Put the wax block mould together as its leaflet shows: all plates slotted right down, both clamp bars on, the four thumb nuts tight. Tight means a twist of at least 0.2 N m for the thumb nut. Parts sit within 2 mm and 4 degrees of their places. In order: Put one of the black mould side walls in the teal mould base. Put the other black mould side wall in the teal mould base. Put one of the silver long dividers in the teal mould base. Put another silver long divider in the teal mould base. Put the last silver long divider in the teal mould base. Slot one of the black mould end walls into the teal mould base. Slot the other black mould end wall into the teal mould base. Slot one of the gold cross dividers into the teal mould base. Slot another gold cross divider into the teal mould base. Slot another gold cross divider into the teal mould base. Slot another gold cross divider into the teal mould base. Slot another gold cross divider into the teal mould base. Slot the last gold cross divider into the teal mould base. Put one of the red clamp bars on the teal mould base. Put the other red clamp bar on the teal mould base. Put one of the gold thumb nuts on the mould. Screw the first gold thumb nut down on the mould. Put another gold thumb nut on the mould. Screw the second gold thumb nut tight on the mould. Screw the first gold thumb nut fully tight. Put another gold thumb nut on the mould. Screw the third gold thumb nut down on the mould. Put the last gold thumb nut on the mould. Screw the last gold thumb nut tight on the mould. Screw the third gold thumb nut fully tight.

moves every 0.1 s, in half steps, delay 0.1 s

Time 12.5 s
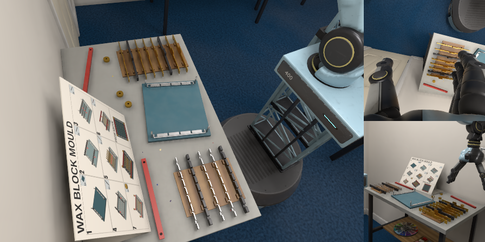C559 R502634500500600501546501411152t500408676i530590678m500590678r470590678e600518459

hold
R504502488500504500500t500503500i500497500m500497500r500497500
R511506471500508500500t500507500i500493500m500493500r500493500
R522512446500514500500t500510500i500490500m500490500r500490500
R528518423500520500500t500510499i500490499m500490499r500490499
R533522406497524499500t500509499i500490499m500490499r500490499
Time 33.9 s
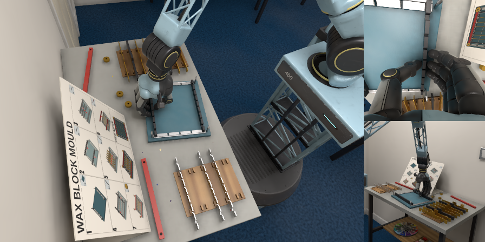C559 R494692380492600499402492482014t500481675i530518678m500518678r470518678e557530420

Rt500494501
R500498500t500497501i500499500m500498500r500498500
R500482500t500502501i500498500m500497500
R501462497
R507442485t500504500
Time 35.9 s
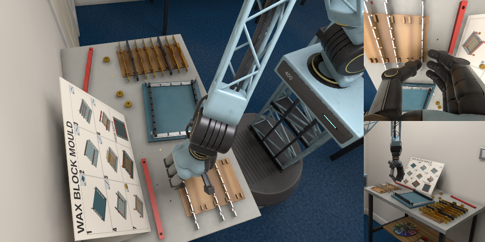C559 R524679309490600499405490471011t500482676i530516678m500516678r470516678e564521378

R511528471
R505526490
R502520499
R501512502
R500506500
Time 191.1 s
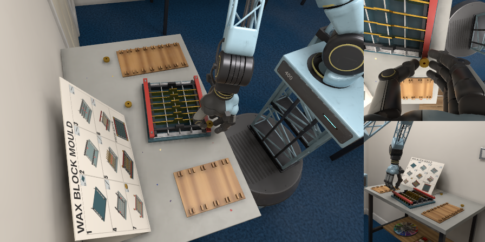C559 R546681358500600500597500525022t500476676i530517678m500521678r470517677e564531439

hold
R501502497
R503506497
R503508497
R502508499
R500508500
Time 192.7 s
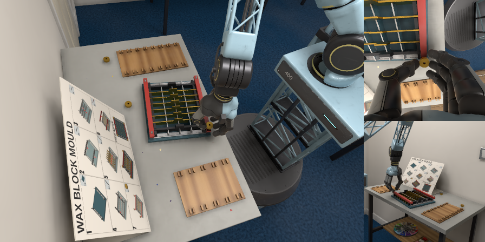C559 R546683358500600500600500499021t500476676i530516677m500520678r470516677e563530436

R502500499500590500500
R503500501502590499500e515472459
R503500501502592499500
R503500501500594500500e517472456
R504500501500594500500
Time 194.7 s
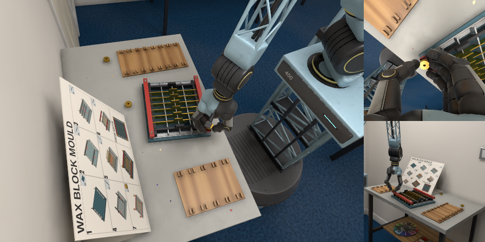C559 R546683358500600500418500557022t500477676i530516677m500522678r470516677e582508386

R502500499500610500500
R502500499500610500500
R504500499502582499500
R504500499502538499500
Rt500502500
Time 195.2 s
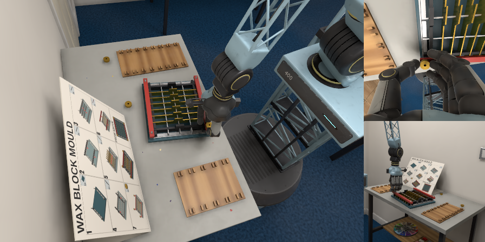C559 R546683358500600500499500600022t500477676i530516677m500523679r470516677e586507376

R502500499500500500500t500504499m500493499
Rm500494499
Rt500501499m500497499
Rt500499500m500500499
Ri500501500r500501500
R502500499500498500500t500498500m500501500
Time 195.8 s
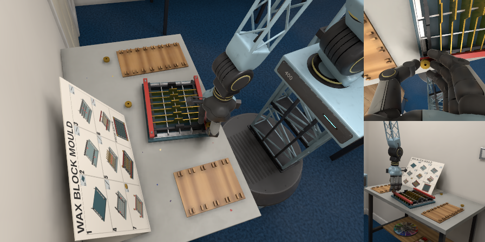C559 R546683358500600500503500600023t500478675i530516677m500524679r470516677e586507375

R500500500500472500500t500498500i500502500r500502500e493500515
R500502500500430500500t500497500i500503500m500501500r500503500
R500502500500402500500t500494500i500507500m500505499r500507500
R500500500500394500500i500509500r500509500
R500498500497392499500i500508500m500503499e483504548
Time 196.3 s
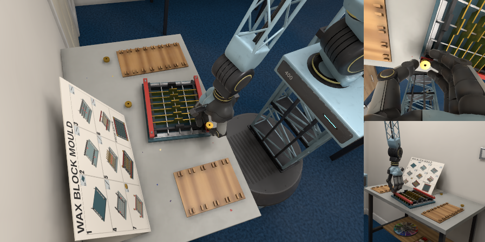C559 R546683358500600501452499587031t500473675i530521677m500528678r470521677e584507379

R500500500497394499500m500499500
R498500501500394500500e483508548
R501500497500394500500
R500500500499394498500
R501500502499394498500
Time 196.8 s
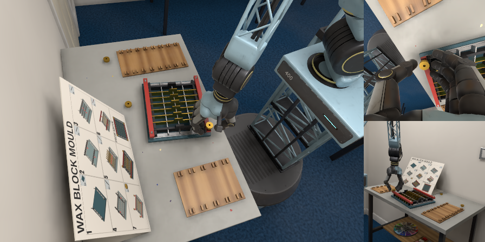C559 R546683358500600500400500506034t500471675i530527678m500528678r470527677e580509391

R500500500498396501500
R502500499498396501500r500501501e480516551
R500500500499396498500
R498500501499398498500
R500502500500400500500
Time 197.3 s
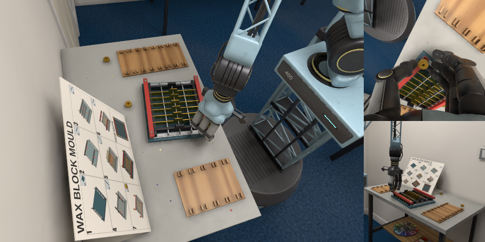C559 R546683358500600500440500420034t500471675i530527678m500528678r470528678e575512404

R502500499500402500500e481522549
R502500499500404500500
R498500501498404501500
R500500500499404498500e480528551
R502500499499406498500
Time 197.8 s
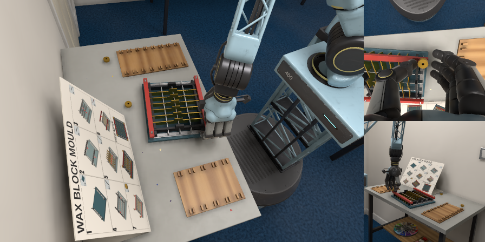C559 R546683358500600500527500404034t500471676i530527678m500528678r470528678e570517417

R500502500500408500500e481530549
R500502500500410500500
R500500500500410500500
R500500500498412501500
R502500499498412501500e483532544
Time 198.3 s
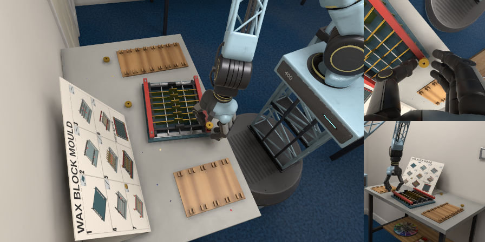C559 R546683358500600500590500457034t500471676i530527678m500528678r470528678e565526429

R500500500500418500500
R498500501500448500500
hold
R502500499
hold
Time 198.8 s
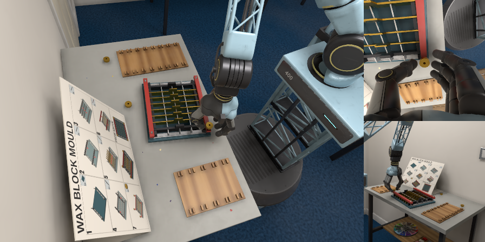C559 R546683358500600500600500504034t500471676i530527678m500528678r470528678e562531437

Rt500501501m500498500r500497500
R500500500t500504501i500496501m500495500r500494500
R501502502t500504500m500495500
Rt500506500i500496500m500495500r500494500
Rt500502500i500498500m500499500r500499500
Rt500505498i500497499m500498499r500497499
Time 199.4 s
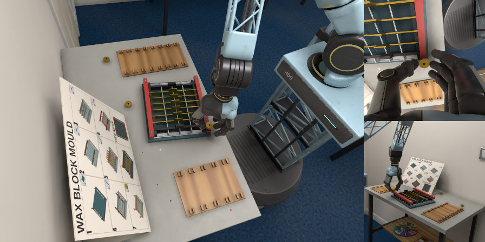C559 R547684358500600500600500503025t500474676i530524678m500523678r470522678e562531437

Rt500509497i500495499m500496499r500496499
Rt500512496i500494498m500494498r500494498
R500500500500506500500
R502500499500536500500t500511496i500496499m500493498r500496499
R502500499500568500500t500509497i500498500e510478473
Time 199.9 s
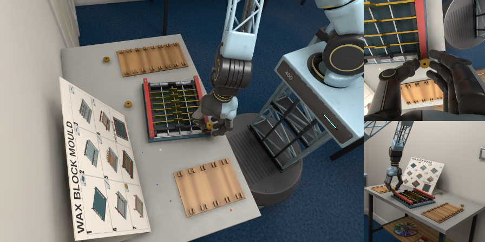C559 R546684358500600500600500501021t500478675i530518677m500522678r470516677e562531436

R504500499500584500500t500508497r500499500
R504500499500590500500i500501500m500494498r500501500
R504500499502592499500t500506498m500495499e515470459
R504500499502592499500
R504500499500592500500m500496499
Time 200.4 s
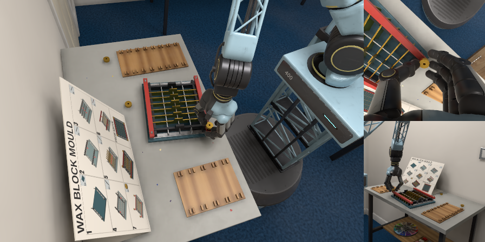C559 R546684358500600500575500434021t500477675i530517676m500521678r470515676e566524427

R504500499500592500500e517472456
R504500499500594500500t500508497
R503500497500596500500t500509497
R505500496500598500500m500496499e517478452
R503500497500600500500
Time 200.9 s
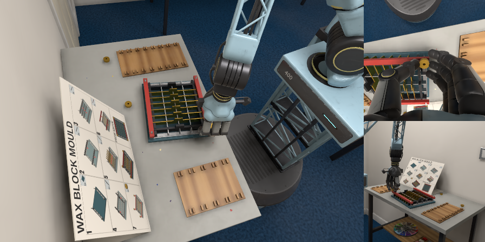C559 R546684358500600500499500400021t500477675i530517676m500521678r470515676e571517414

R502500495500600500500t500510497
R502500495500602500500
R502500495500604500500t500509497
R501500496500604500500e517486456
R498500494500604500500
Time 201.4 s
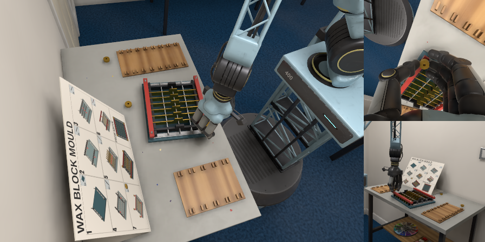C559 R546684358500600500419500442021t500477675i530517676m500521678r470515676e576511401

R499500496500604500500t500507498
R499500496500606500500
R499500496501606502500
R499500496501604502500t500506498m500494498e515492457
R499500496500604500500
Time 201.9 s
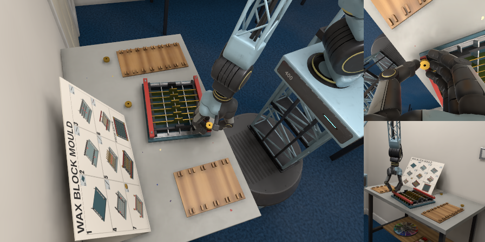C559 R547684358500600500406500534021t500478675i530517676m500522678r470515676e580509389

R498500501500606500500m500493498
R500500500502604499500t500504499i500501501
R504502501502604499500t500506499m500494499
R510502505501606497500
R516502505501606497500i500499500r500501501e514498468
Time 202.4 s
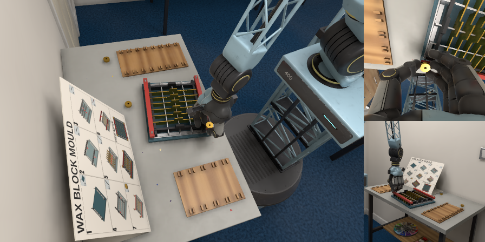C559 R544684357499600500474500597020t500481675i530518677m500524679r470515676e583507379

R520502502501580497500t500501500r500498500
R513502500502538499500t500499500
Rt500498500i500501500
Rm500495499r500501500
R508502497499500498500
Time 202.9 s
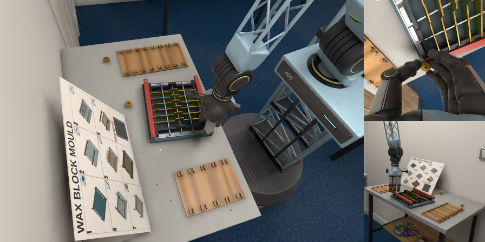C559 R546684358499600501529500596019t500481675i530517677m500523679r470516677e586507373

Rm500498500
Rt500501500i500499500m500499500r500499500
Ri500499500m500501500r500499500
Rt500499500i500501500r500501500
R504502499500470500500m500501500r500502500
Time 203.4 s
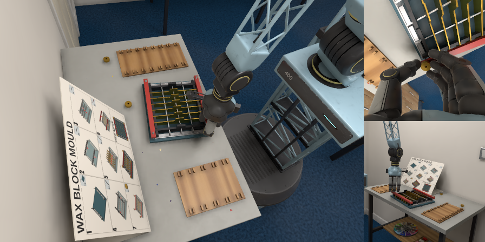C559 R546684358500600501529500596021t500480675i530518677m500525679r470516677e586507373

R504502499499426498500t500498500i500503500m500501500r500503500
R500500500497398499500t500494500i500506500m500505500r500506500
R498500501498390501500t500491500i500507500m500507499r500508500
R500500500498390501500i500506501r500507501e481504544
R502500499499390498500m500502500r500505501
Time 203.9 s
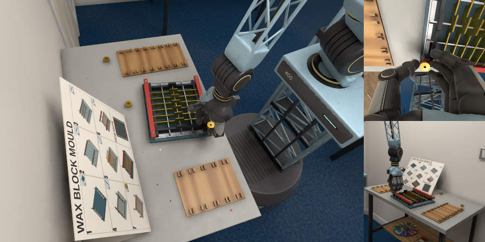C559 R546684358500600500464500593031t500475675i530523677m500529678r470522677e584507379

R498500501499392498500m500498500
R500500500498392501500i500501500m500496500e483510548
R500500500498392501500i500501500
R500500500499392498500
R499500498499392498500
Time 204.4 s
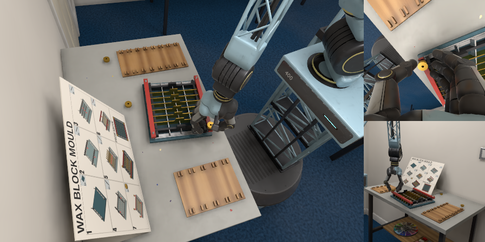C559 R546684358500600500402500518036t500470675i530527678m500529678r470527678e579509391

R500500500500392500500m500499500e478514554
R501500502500392500500
R498502501497394499500t500501500
R499502498499398498500t500502501
R500500500500400500500
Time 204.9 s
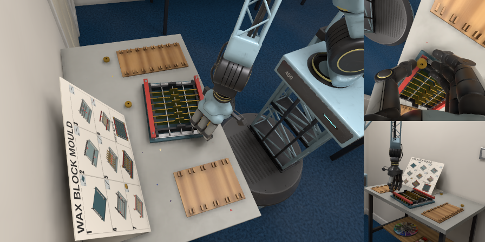C559 R546684358500600500433500426036t500469676i530527678m500528678r470527678e574513405

R500500500498402501500e482522551
R500500500500404500500
R500500500500404500500e480528551
R501500497499404498500
R501502502499406498500t500500499
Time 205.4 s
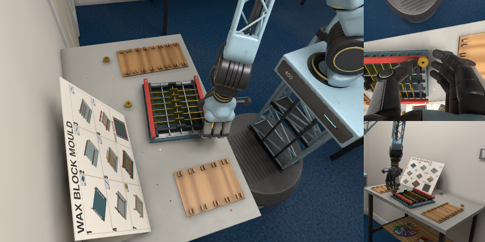C559 R546684358500600500518500402034t500471676i530527678m500528678r470527678e569518418

R501502502498408501500
R502500499498408501500e484530546
R502500499500410500500
R500500500500412500500e483534542
R500500500500412500500
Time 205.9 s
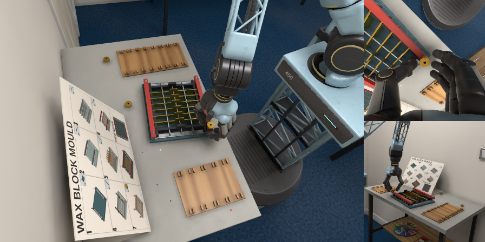C559 R547684358500600500587500450034t500471676i530527678m500528678r470527678e565526430

R501500502500414500500
R500500500500414500500e486532534
R500500500500414500500
R500500500498412501500
R500500500498412501500e488532532
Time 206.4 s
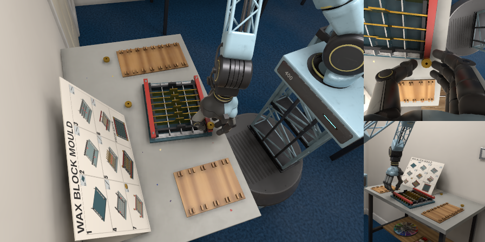C559 R546684358500600500596500529034t500471676i530527678m500528678r470527678e561535440

R500502500500414500500
R498502501500416500500e488532527
R500500500500426500500
R500498500500458500500
hold
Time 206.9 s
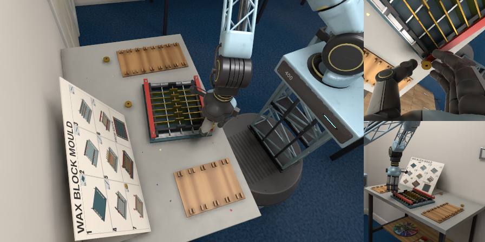C559 R546684358500600500548500588035t500471676i530527678m500528678r470527678e558543448

hold
hold
R508500504t500502500i500498500m500499500r500498500
R515500506t500504500i500495500m500499500r500495500
R510500505m500501500
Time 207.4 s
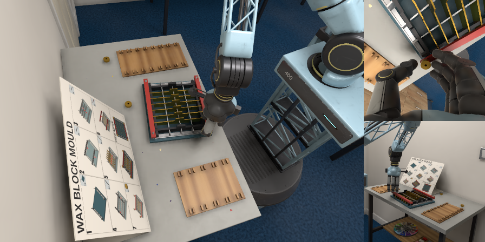C559 R547684358500600500543500590033t500471676i530526678m500528678r470526678e558543448

Rt500504500i500495500m500501500r500495500
Rt500504500i500496500r500496500
Rt500501500i500500499m500499500r500499500
Rt500504498i500499499m500497499r500499499
R501500502500506500500t500509497i500497499m500494499r500497499
R503500501500536500500t500513495i500494498m500493498r500494498e502494495
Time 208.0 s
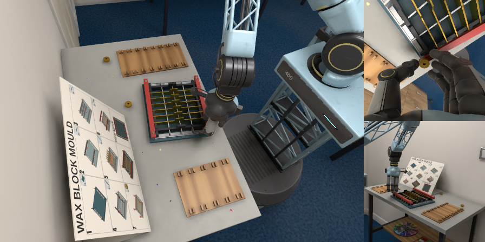C559 R548684359500600500543500590029t500475676i530521677m500528678r470520678e559542448

R503500501500568500500
R501500502500584500500t500513496i500495499m500495499r500495499
R501500504502586499500e511470475
R502500506502586499500
R504500505500588500500m500496499e514470474
